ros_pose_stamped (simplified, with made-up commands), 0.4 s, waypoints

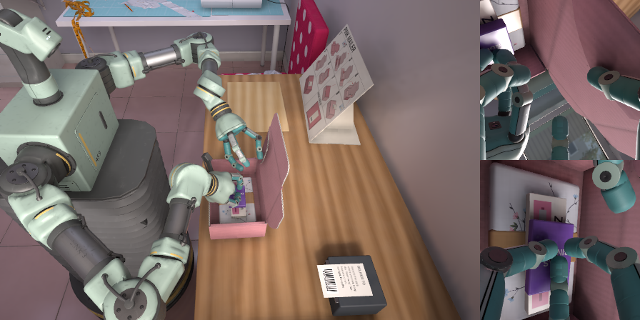R 491 -74 851, 45 44 -77, 88 -34 32, 8, tips 0 -11 145, 12 7 146, -10 5 146. L 526 -25 932, 50 -68 -53, 83 55 9, 62, tips 0 37 146, 34 -20 147, -35 -20 147. Base. Camera 503 -603 1586, 0 66 -75, 100 2 1
right_pose: {position: {x: 0.4907, y: -0.0743, z: 0.8513}, orientation: {x: -0.746, y: -0.575, z: -0.333, w: 0.040}}
right_gripper: {position: 0.0081}
right_thumb: {thumb_x: 0.0000, thumb_y: -0.0112, thumb_z: 0.1452}
right_index: {index_x: 0.0118, index_y: 0.0067, index_z: 0.1462}
right_middle: {middle_x: -0.0103, middle_y: 0.0048, middle_z: 0.1455}
left_pose: {position: {x: 0.5256, y: -0.0250, z: 0.9317}, orientation: {x: 0.433, y: 0.761, z: -0.196, w: 0.442}}
left_gripper: {position: 0.0618}
left_thumb: {thumb_x: 0.0000, thumb_y: 0.0373, thumb_z: 0.1460}
left_index: {index_x: 0.0344, index_y: -0.0197, index_z: 0.1469}
left_middle: {middle_x: -0.0345, middle_y: -0.0198, middle_z: 0.1468}
base: {forward: 0.0000, left: 0.0000, turn_left: 0.000}

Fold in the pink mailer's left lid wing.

right_pose: {position: {x: 0.4885, y: -0.0744, z: 0.8379}, orientation: {x: -0.750, y: -0.575, z: -0.322, w: 0.042}}
right_gripper: {position: 0.0359}
right_thumb: {thumb_x: 0.0000, thumb_y: -0.0355, thumb_z: 0.1521}
right_index: {index_x: 0.0120, index_y: 0.0070, index_z: 0.1464}
right_middle: {middle_x: -0.0273, middle_y: 0.0093, middle_z: 0.1503}
left_pose: {position: {x: 0.4853, y: 0.0030, z: 0.9316}, orientation: {x: 0.542, y: 0.736, z: -0.204, w: 0.351}}
left_gripper: {position: 0.0652}
left_thumb: {thumb_x: 0.0000, thumb_y: 0.0417, thumb_z: 0.1471}
left_index: {index_x: 0.0341, index_y: -0.0195, index_z: 0.1471}
left_middle: {middle_x: -0.0345, middle_y: -0.0199, middle_z: 0.1470}
base: {forward: 0.0001, left: 0.0001, turn_left: 0.000}
